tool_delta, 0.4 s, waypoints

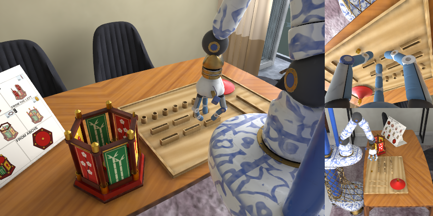R 143 503 690, -1 100 0, -88 -1 48, 32, tips 0 -24 146, 21 12 147, -20 12 147. Base. Camera 1366, -1 57 82, 100 1 0

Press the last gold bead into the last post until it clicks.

R430439565501499500501t500500500i500500500m500500500 B500500500
